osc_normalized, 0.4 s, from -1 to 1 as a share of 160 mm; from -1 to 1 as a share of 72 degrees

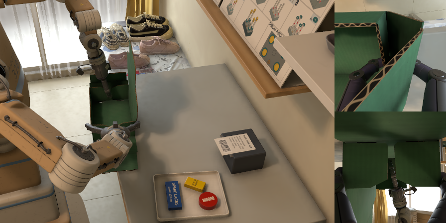R 370 -129 904, 17 89 -43, -97 21 6, 126, tips 0 -83 141, 0 88 138. L 407 71 886, 20 -8 -98, 18 98 -4, 22, tips 0 29 146, 0 -10 147. Base. Camera 137 -1188 1873, 29 71 -65, 93 -36 2

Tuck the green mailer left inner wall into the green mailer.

[0.000, 0.000, 0.000, 0.000, 0.000, 0.000, -1.00, 0.000, 0.000, 0.000, 0.000, 0.000, 0.000, 0.000, 0.006, -0.002, 0.001, 0.002, -0.001, 1.00, 0.000, -0.187, -0.082, 0.000, 0.230, -0.176, 0.000, 0.000, 0.000]
